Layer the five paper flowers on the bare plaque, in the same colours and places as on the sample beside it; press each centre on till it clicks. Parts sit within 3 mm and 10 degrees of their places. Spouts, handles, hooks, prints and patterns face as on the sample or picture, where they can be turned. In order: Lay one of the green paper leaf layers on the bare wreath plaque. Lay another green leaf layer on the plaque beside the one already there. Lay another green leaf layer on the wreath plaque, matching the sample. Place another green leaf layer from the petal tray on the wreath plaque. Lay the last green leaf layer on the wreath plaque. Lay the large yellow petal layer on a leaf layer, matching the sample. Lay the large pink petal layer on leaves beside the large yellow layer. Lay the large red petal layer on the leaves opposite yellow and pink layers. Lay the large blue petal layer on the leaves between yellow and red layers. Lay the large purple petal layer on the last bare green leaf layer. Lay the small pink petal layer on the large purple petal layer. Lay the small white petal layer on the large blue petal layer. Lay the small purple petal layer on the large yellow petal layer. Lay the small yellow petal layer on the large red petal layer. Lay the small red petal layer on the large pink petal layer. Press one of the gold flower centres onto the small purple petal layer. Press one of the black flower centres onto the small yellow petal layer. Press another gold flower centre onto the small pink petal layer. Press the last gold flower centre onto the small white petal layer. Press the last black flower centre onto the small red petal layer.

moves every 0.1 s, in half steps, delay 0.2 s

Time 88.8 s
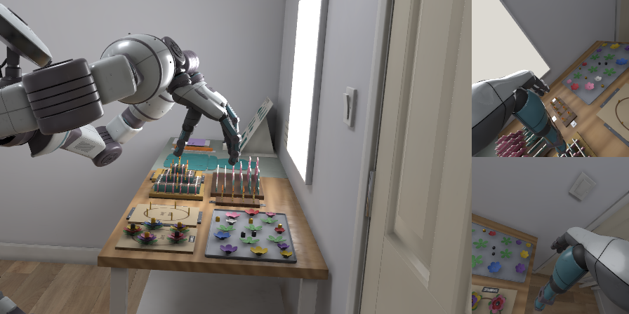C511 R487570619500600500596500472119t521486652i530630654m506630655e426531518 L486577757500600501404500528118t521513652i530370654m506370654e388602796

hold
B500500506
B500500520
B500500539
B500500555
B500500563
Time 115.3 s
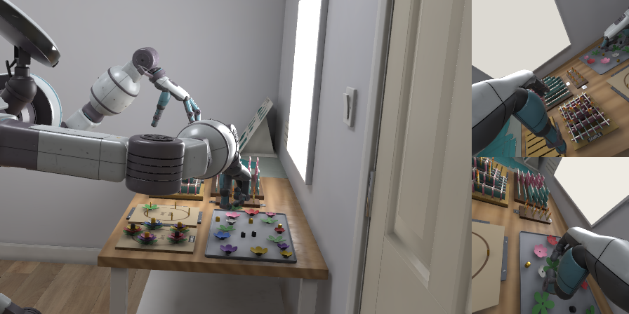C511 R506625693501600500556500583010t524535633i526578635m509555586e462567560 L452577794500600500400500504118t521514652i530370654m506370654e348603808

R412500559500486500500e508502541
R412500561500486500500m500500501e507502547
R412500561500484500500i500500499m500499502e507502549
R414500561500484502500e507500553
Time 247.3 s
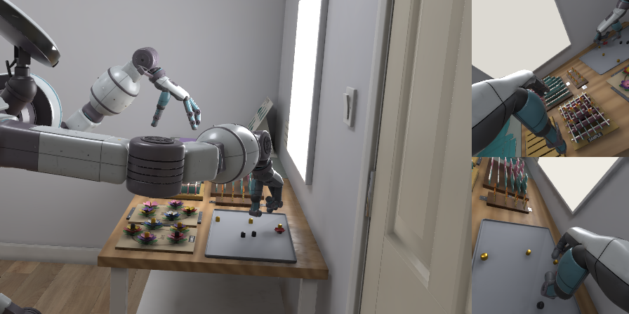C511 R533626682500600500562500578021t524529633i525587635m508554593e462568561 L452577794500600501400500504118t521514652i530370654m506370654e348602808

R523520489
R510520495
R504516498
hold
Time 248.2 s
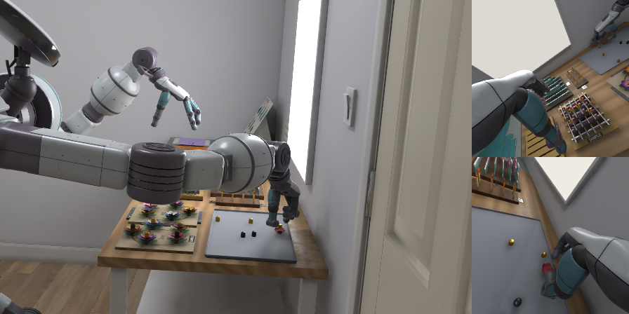C511 R543631677500600500562500578021t524529633i525587635m508554593e462572563 L452577794500600500400500504118t521514652i530370654m506370654e348602808

R498518500500498500500
R500520498
R500518498
R500512500
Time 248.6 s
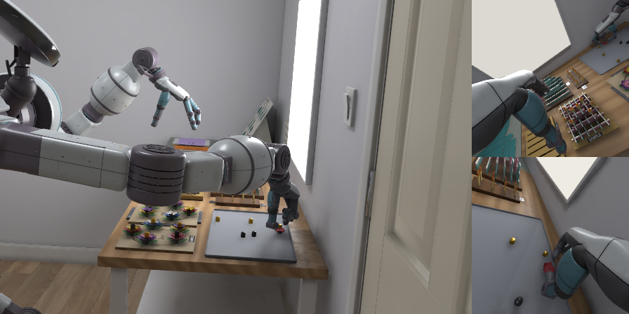C511 R543633677500600500561500579021t524529633i525587635m508554593e462574563 L452577794500600500400500504118t521514652i530370654m506370654e348602808

hold
hold
hold
Rt500504500i500497501
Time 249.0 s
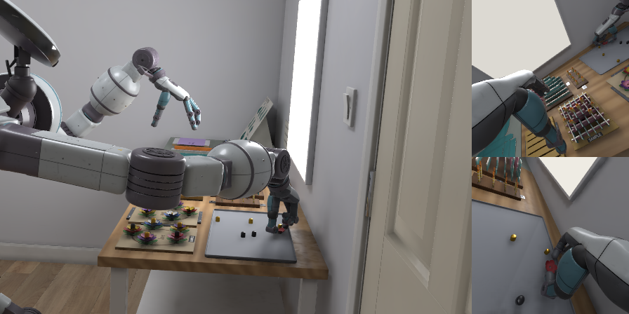C511 R543636677500600500561500579021t524529633i525587635m508554593e462575563 L452577794500600500400500504118t521514652i530370654m506370654e348602808

Rt500505500i501495501
Ri501495500
Ri501494500
Rt500502500
Rt499500500i500499500
Rt500498499i500499499m500500499
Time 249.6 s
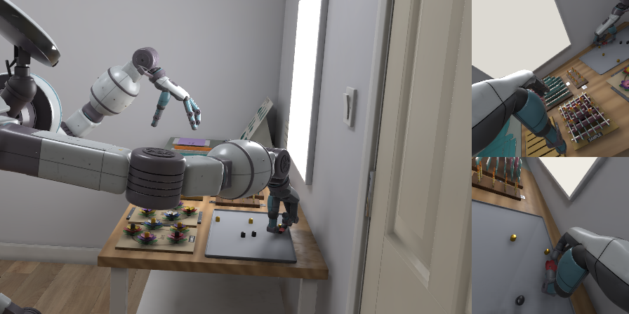C511 R543635677500600500561500579014t524534634i526582636m508554593e462575563 L452577794500600500400500504118t521514652i530370654m506370654e348602808

Rm500500497
Rt500501499i500497499m500500496
hold
Rm500500498
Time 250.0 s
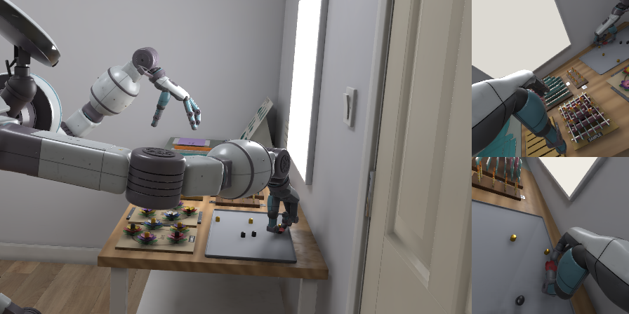C511 R543635677500600500561500579014t524532633i526580635m508555592e462575563 L452577794500600500400500504118t521514652i530370654m506370654e348602808

hold
hold
hold
R500498500
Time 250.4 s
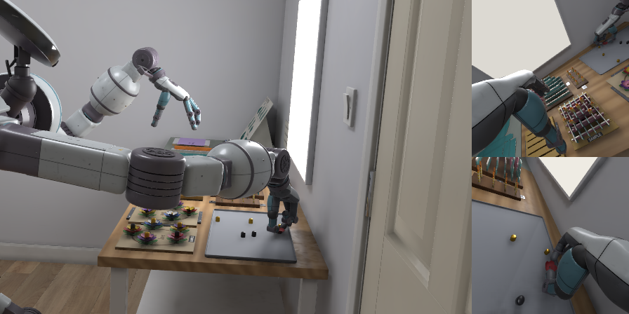C511 R543635677500600500561500579012t524534633i526579635m508555588e462575563 L452577794500600500400500504118t521514652i530370654m506370654e348602808

R500496500
R500494500
R500482500
R498470500
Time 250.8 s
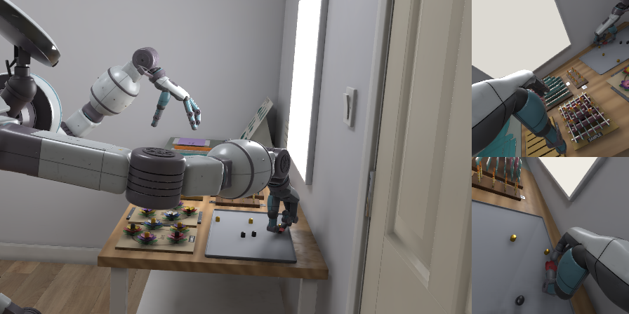C511 R543635677500600500561500579012t524534633i526579635m508555588e462575563 L452577794500600500400500504118t521514652i530370654m506370654e348602808

R492456503e502472496
R480452507e501466490
R455460517500502500500
R428476528500504500500
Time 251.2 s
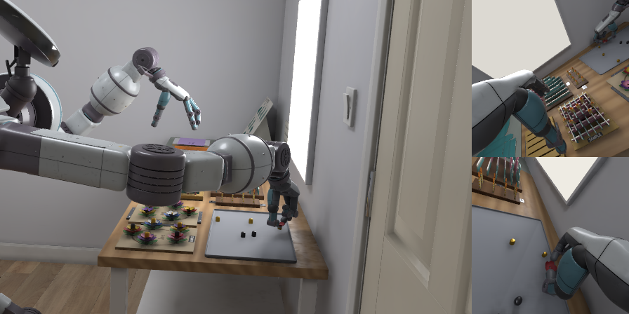C511 R542630677500600500561500579012t524534633i526578635m508555588e462572563 L453577794500600500400500504118t521514652i530370654m506370654e348602808

R405490538500506500500
R395496542500506500500e499482490
R391500543500506502500e500484498
R391500543500506502500e502488506
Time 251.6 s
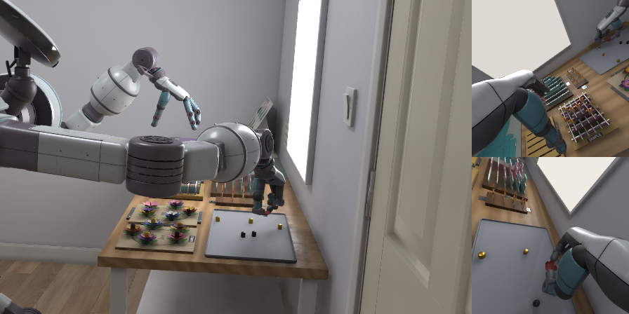C511 R529624682501600500563499578012t524534633i526578635m508555588e462568560 L452577794500600500400500504118t521514652i530370654m506370654e348603808

R391500543500506502500e503494512
R391502543500506500500e505494518
R391502543e506496526
R391500543500504502500e506496530
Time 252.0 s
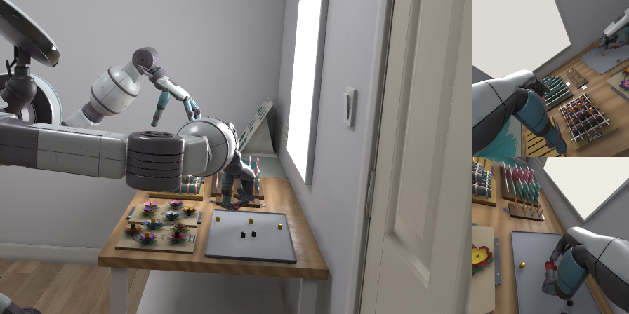C511 R507624691500600500566499575012t524534633i526578635m508555588e462565560 L452577794500600500400500504118t521514652i530370654m506370654e348602808

R391500543498506502500e508498539
R391500543498506502500e509500547
R389502545500506500500e509500551
R391500543500506500500e509500555
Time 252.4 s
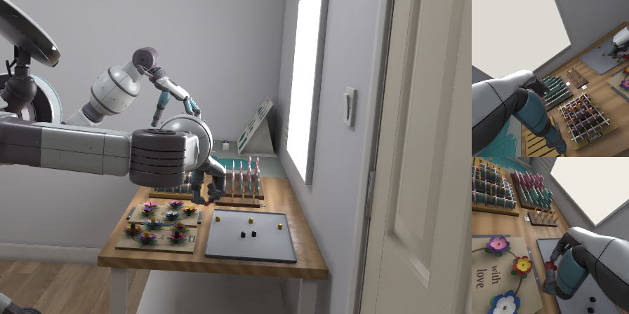C511 R486624700500600500569500572012t524534633i526578635m508555588e463564565 L452577794500600500400500504118t521514652i530370654m506370654e348602808

R391500543500506500500e508500563
R393502541e506502570
R403504538498504502500e504502570
R420504533498504502500e502502564
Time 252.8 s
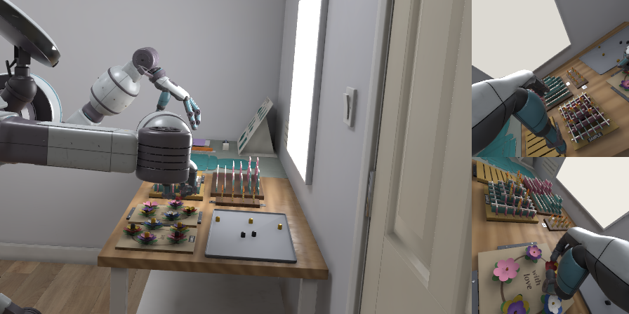C511 R461624710501600500573499568012t524534633i526578635m508555588e465565580 L452577794500600501400500504118t521514652i530370654m506370654e348602808

R442508524500504500500e501506548
R465510514500502500500e500506530
R482512507
R492510502
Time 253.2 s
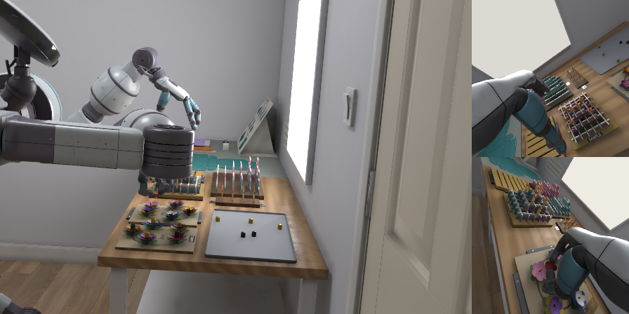C511 R447625716500600500574500567012t524534633i526578635m508555588e465565588 L452577794500600500400500504118t521514652i530370654m506370654e348602808

hold
R500504500
hold
hold
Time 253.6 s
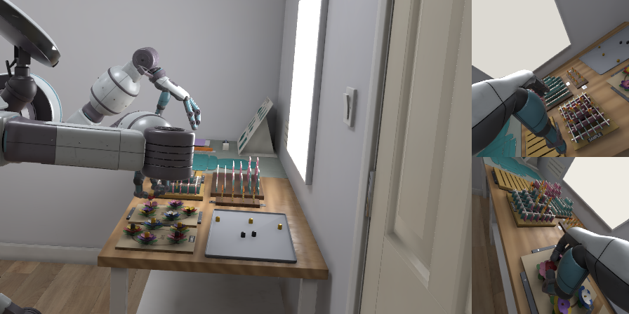C511 R444627717500600500575500567012t524534633i526578635m508555588e465567590 L453577794500600501400500504118t521514652i530370654m506370654e348602808

hold
hold
R500500500500504500500
R500500502500506500500
R500502502
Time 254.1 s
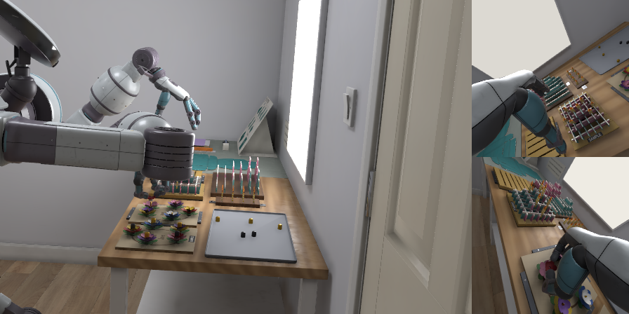C511 R444627717500600500575500567012t524534633i526578635m508555588e465567590 L452577794500600500400500504118t521514652i530370654m506370654e348602808

R500506500500502500500
R500508500
R500508500i500499500
R500508500
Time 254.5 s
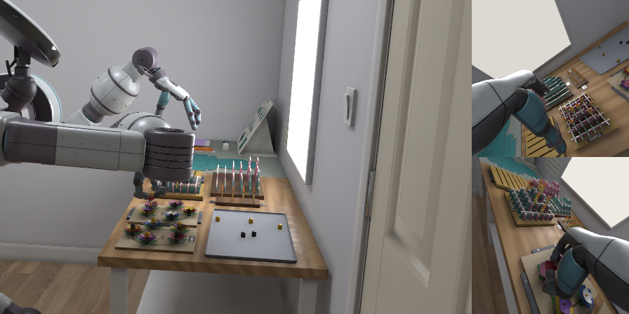C511 R444628717500600500577500564012t524534633i526578635m508555588e465567591 L452577794500600500400500504118t521514652i530370654m506370654e348602808

R500510500
R500510500
R500508500t500501500
hold
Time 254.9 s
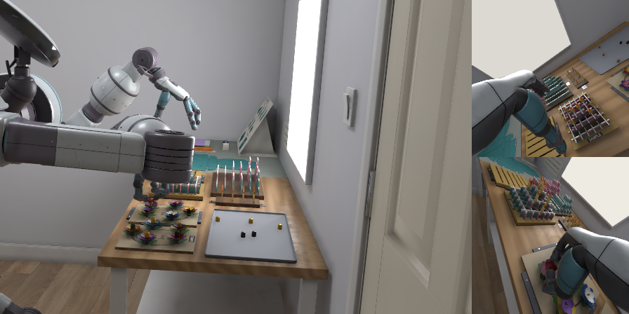C511 R444630717500600500577500564012t524534633i526578635m508555588e465569591 L452577794500600500400500504118t521514652i530370654m506370654e348602808

R500502500
Ri500498500
hold
hold
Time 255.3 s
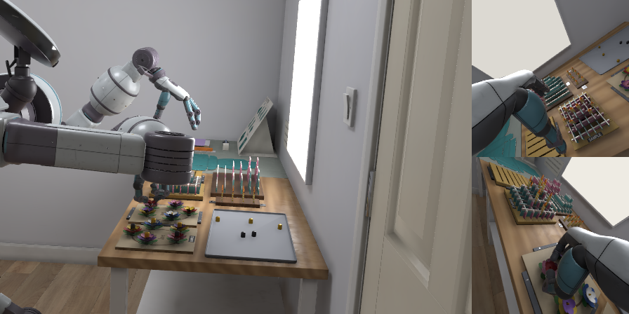C511 R444630717500600500577500564011t524534633i526578635m508555588e465569591 L452577794500600500400500504118t521514652i530370654m506370654e348602808

Ri500499500
Ri500500499
Rt500499500i500501500
hold
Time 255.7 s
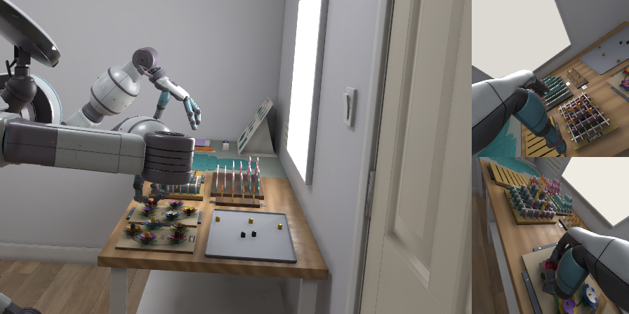C511 R444630717500600500577500564011t524534633i526578636m508555588e465569591 L452577794500600500400500504118t521514652i530370654m506370654e348602808

Rt500496500i499506500m500500502
Rt500493500i499509500m500500503
Rt500495500m500500503
Rt500499500m500500503
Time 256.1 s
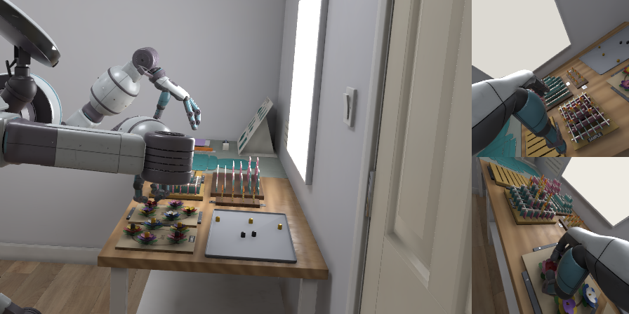C511 R444630717500600500577500564015t524532633i526582635m508554589e465569591 L452577794500600500400500504118t521514652i530370654m506370654e348602808

hold
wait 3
R500496500
R500490500
R504484498
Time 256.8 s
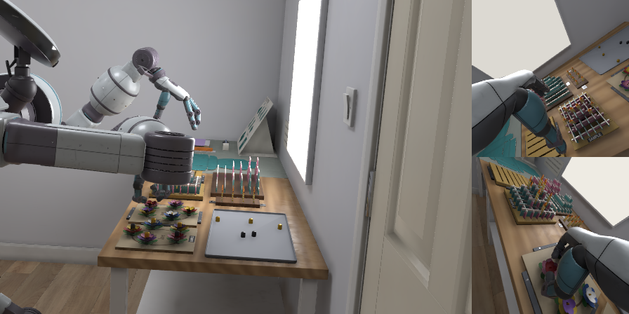C511 R444630717500600500577500564021t524529633i525587636m508554593e465569591 L452577794500600500400500504118t521514652i530370654m506370654e348602808

R512480495e500482492
R533482488e501480476
R559486480500498500500e501486456
R584494469e500494438
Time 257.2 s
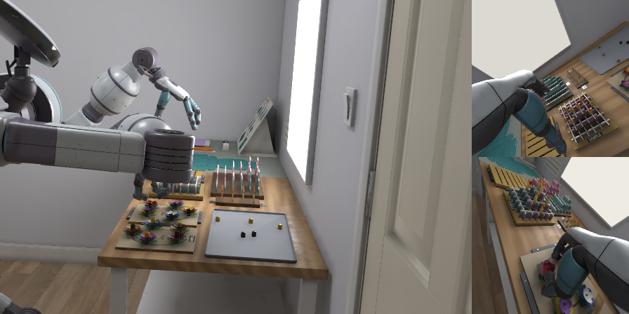C511 R445628717500600500577500564021t524529633i525587636m508554593e465568590 L452577794500600500400500504118t521514652i530370654m506370654e348602808

R603496462500496500500e496496432
R607498459e494498432
R609498461502496500500e494498437
R607500461502496500500e493500443
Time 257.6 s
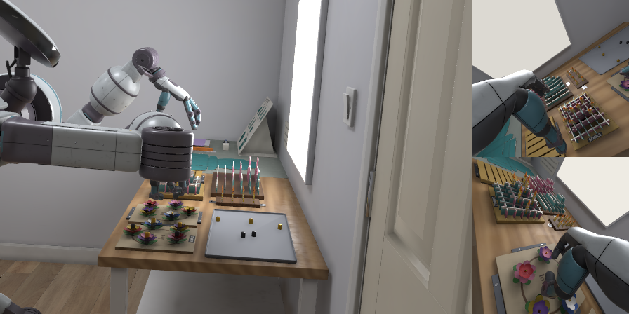C511 R460626711500600499576500566021t524529633i525587636m508554593e465565580 L452577794500600500400500504118t521514652i530370654m506370654e348603808

R609500461e493502451
R603500462500498500500e492502459
R590508466500498500500e494504470
R570512474e495506478
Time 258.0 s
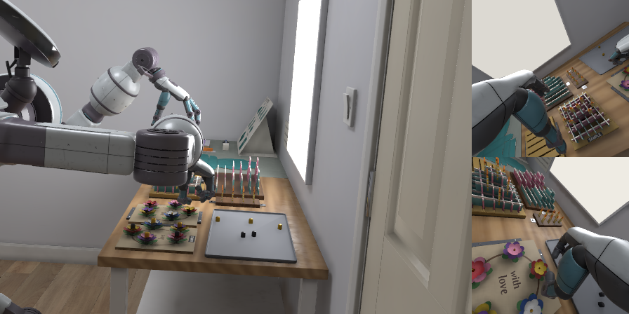C511 R482626703500600500574500568021t524529633i525587636m508554593e464565569 L452577794500600500400500504118t521514652i530370654m506370654e348603808

R547518483500498498500
R527520492
R512520497
R504514498
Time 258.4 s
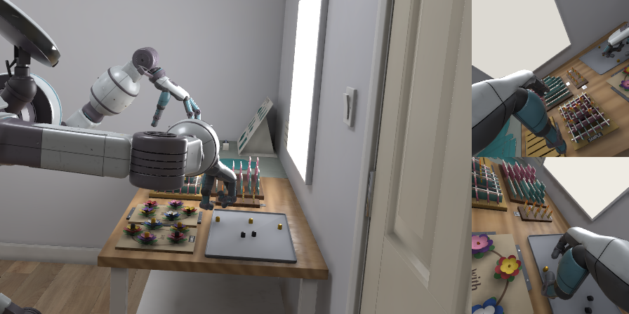C511 R497628697500600500573501569021t524529633i525587636m508554593e463566564 L453577794500600501400500504118t521514652i530370654m506370654e348602808

R500508500
R500504500
hold
hold
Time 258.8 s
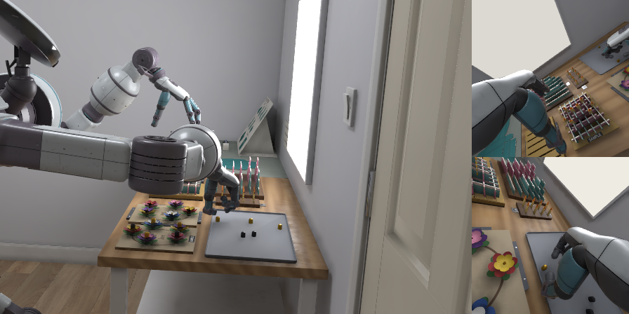C511 R499631697500600500573500569021t524529633i525587636m508554593e463568564 L452577794500600500400500504118t521514652i530370654m506370654e348602808

hold
R494504504t500503500i500496499
R492508507t500507500i501493500
R492514507t500510500i501495500
R496514506i501495500
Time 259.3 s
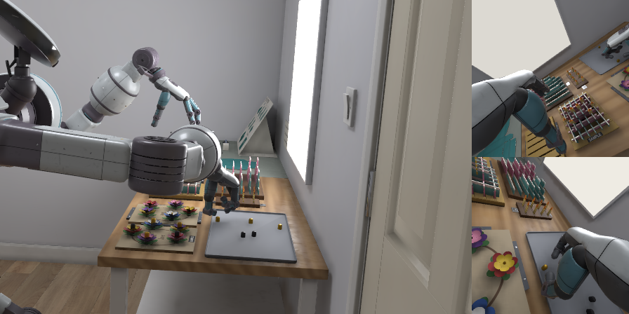C511 R499631697500600500573500569020t524530633i525587635m508554593e463569564 L452577794500600500400500504118t521514652i530370654m506370654e348602808

R496514502t500499500i500495500
R498510502t500498500i500496500
R500506500t500499500
Rt500503500
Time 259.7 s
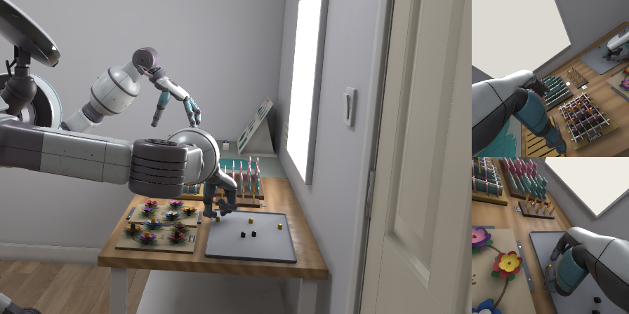C511 R497634698500600500573500569008t524538633i526579635m508554593e463570565 L452577794500600500400500504118t521514652i530370654m506370654e348602808

Rt500500499i500498499m500500499
Rt500500499m500500498
Rt500499500i500500501m500500501
Rt500502500i500499500m500499500
Rt500502501i500498501m500500501
Rt500505501i501495500
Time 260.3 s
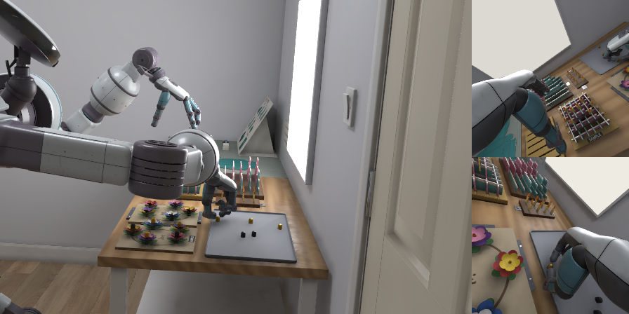C511 R497635698500600500573500569007t524537633i526576635m508554592e463571565 L452577794500600500400500504118t521514652i530370654m506370654e348602808

Rt500505500i501495500
Ri501494500
Rt500504500i500495500
Rt500503500i500495500
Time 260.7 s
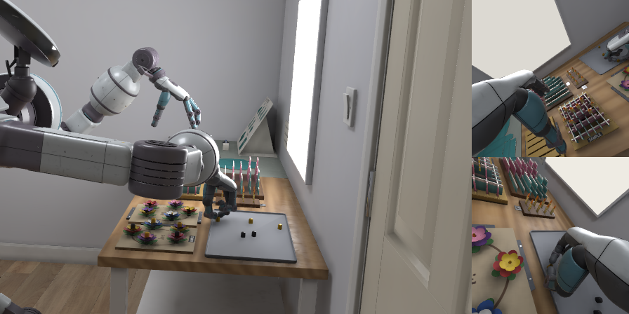C511 R497635698500600500573500569000t524542633i527571636m508554593e463571565 L452577794500600500400500504118t521514652i530370654m506370654e348602808

Rt500500499i500498498
Rt501503497i501497497m500500497
Rt501504497i501496497m500499496
Rm500500496
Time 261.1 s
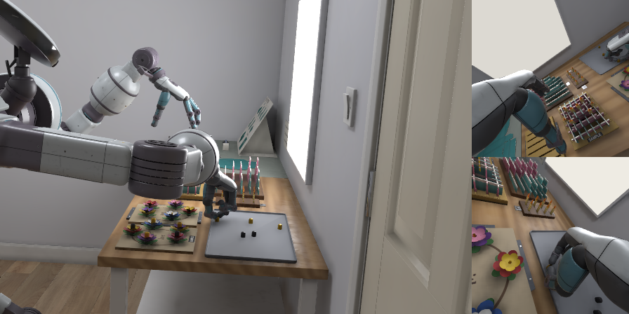C511 R497635698500600500573500569000t524542634i527569636m509554593e463571565 L452577794500600500400500504118t521514652i530370654m506370654e348602808

Rt501506498i501494498m500500496
Rm500500496
Ri501494497m500500496
Rm500500496
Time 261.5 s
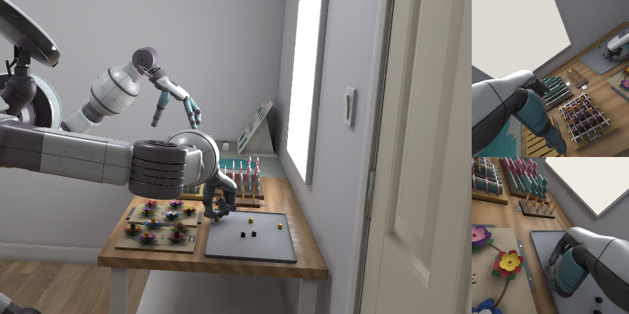C511 R497635698500600500573500569000t524543633i527569636m509554587e463571565 L452577794500600500400500504118t521514652i530370654m506370654e348602808

R500498500m500500496
R500484500m500500496
R498470500e502478500
R492454500m500501498e500468494
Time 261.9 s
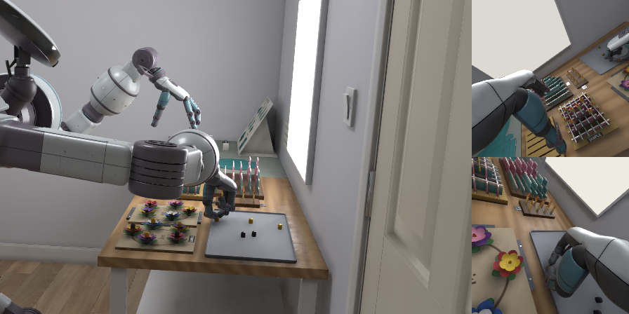C511 R497634698500600500573500569000t524542634i527569636m509554582e463571565 L452577794500600500400500504118t521514652i530370654m506370654e348602808

R482450499500498500500e500468494
R456458499500494500500e499476490
R430478498500492502500e497486484
R410488496500490500500e497492486
